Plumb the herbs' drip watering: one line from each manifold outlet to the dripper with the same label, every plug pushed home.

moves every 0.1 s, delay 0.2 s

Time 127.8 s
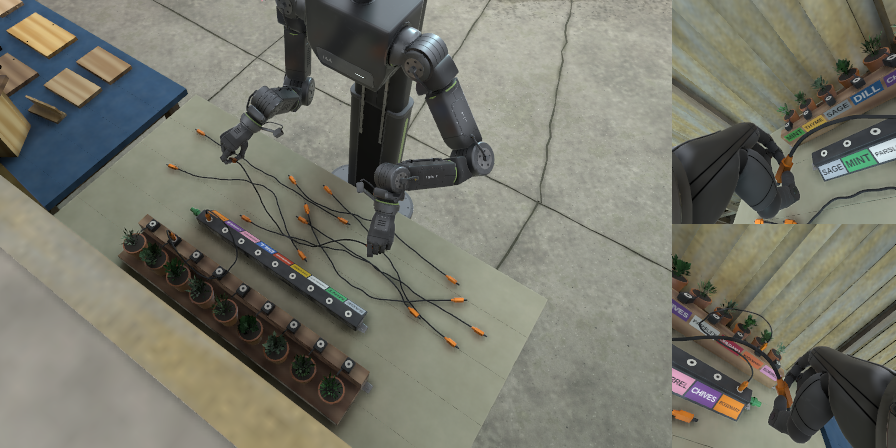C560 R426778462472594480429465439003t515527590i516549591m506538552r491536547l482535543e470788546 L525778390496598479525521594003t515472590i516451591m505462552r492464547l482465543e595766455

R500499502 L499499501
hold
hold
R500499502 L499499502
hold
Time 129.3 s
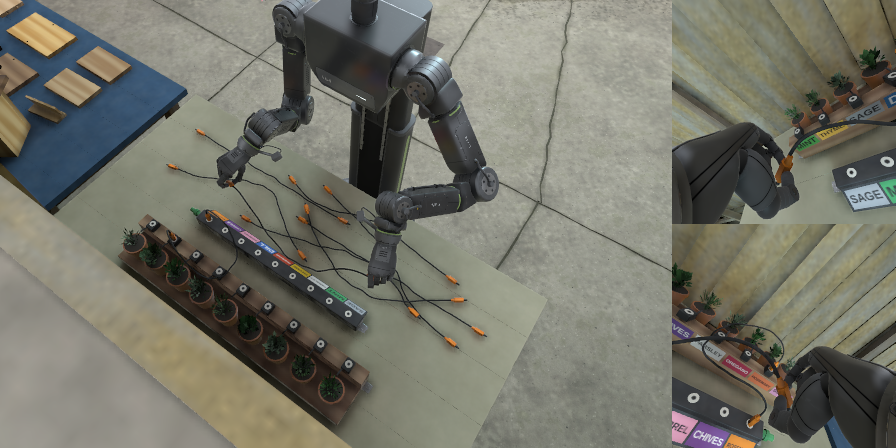C560 R426778435472594480429466438004t515527590i515550591m506538552r491536547l482535543e470788518 L525779363496598480525520595003t515472590i516451591m505462552r492464547l482465543e595766428

hold
hold
hold
hold
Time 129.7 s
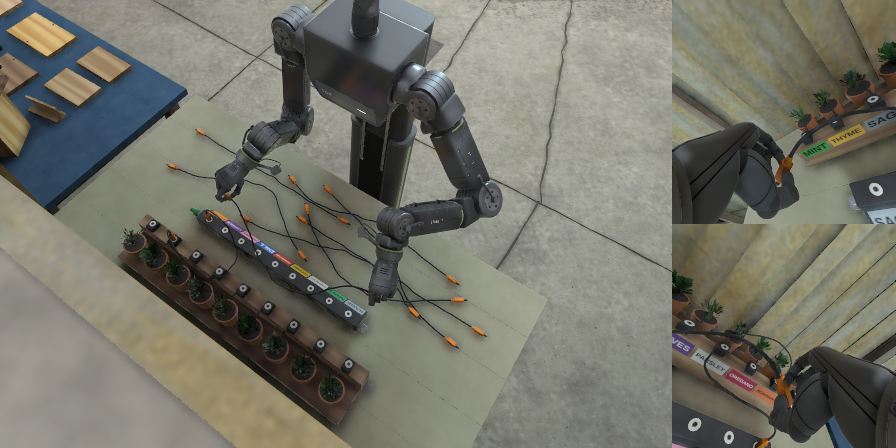C560 R426778432472594479429465439003t515528590i516550591m506538552r491536547l482535543e470788515 L525778360496598479525521594003t515472590i516451591m505462552r492464547l482465543e595766425

hold
hold
hold
hold
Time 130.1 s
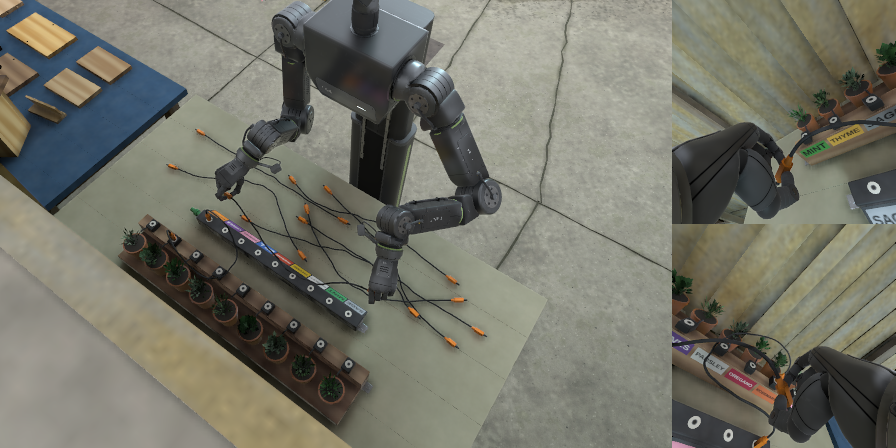C560 R426778431472594480429465439003t515528590i516550591m506538552r491536547l482535543e470788515 L525778359496598480525521595003t515472590i516451591m505462552r492464547l482465543e595766424

hold
hold
hold
hold
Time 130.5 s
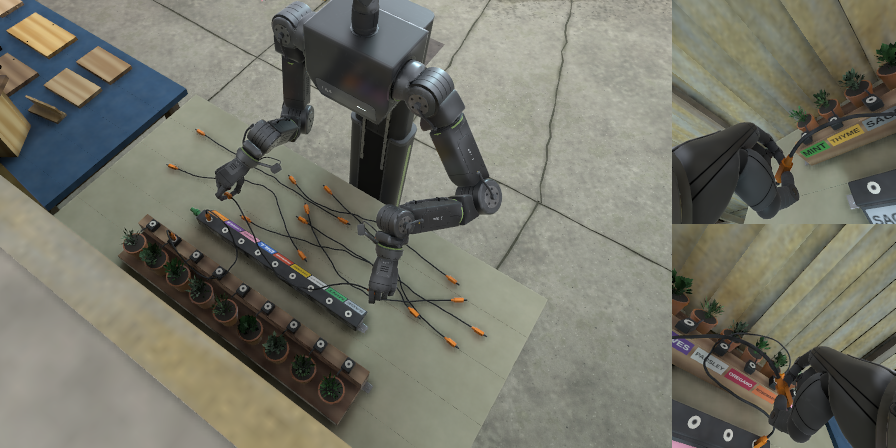C560 R426778432472594480429465439003t515528590i516550591m506538552r491536547l482535543e470788515 L525778359496598479525521595003t515472590i516451591m505462552r492464547l482465543e595766424

hold
R496499496497502498500e492499498 L490499506501499504500e497499496
R491500490493504496500t501509495i501491496e486499496 L478500510501498508500t501491496i501508496m500501501e492501494
R485500483488506494500t501511494i501490495e487498493 L465502515502496514500t501489495i501509495e483509497
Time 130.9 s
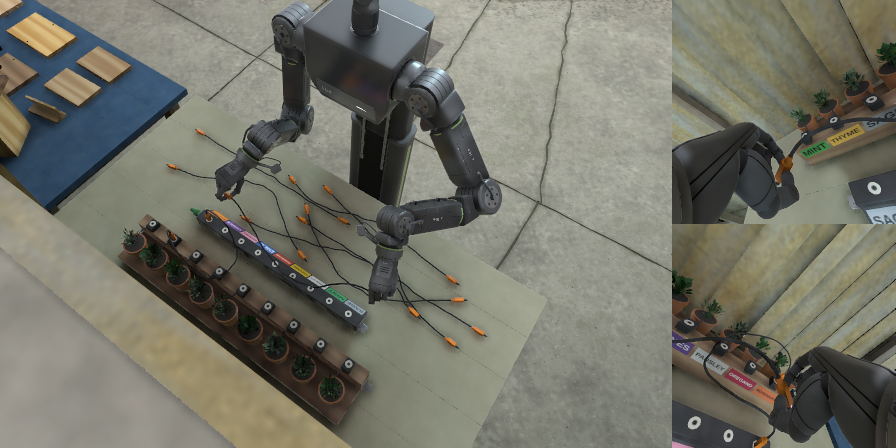C560 R426778431472594480429465439003t515528590i516550591m506538552r491536547l482535543e470788515 L525778359496598479525521595003t515472590i516451591m505462552r492464547l482465543e595766424

R482500480485508492500e488498492 L457504519503495518500t502488495i502510495
R481500479482509491500t501512494e488497491 L454506522504494520500t502486493i503512493
R481499479481510490500t502514493i502489495e491497491 L456508524504494521500t502484491i503515491
R482500480481510490500t503516491i503487493e492497492 L459509525504494521500t502482489i504517489
